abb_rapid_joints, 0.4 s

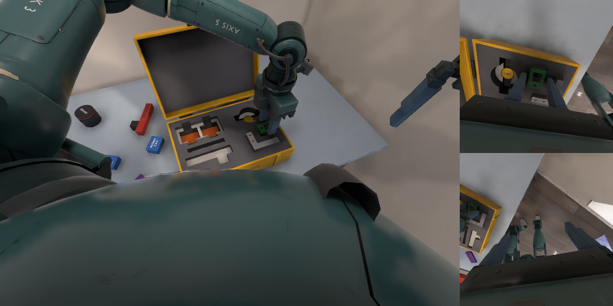R joints 112 50 -92 118 -70 97 -111, 374 -183 273, 0 0 -100, 0 -100 0, 110. L joints 100 24 -113 99 -84 70 28, 441 74 89, -1 0 -100, -70 -71 0, 40. Torso joints 434. Base. Head 24 59. Camera 91 28 496, 47 21 -86, 41 -91 0
T_ROB_R: MoveAbsJ [112.3,50.0,-91.9,117.9,-70.2,96.6,-111.1], vmax, fine, tool0;
T_ROB_R: g_MoveTo 110.0;
T_ROB_L: MoveAbsJ [99.7,23.6,-113.4,99.1,-83.6,69.7,28.0], vmax, fine, tool0;
T_ROB_L: g_MoveTo 39.9;
Set_torso [434.0];
Set_base [0.0,0.0,0.0];
Set_head [24.1,59.0];

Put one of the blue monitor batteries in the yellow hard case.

T_ROB_L: MoveAbsJ [105.0,29.1,-114.0,107.3,-81.7,70.6,37.9], vmax, fine, tool0;
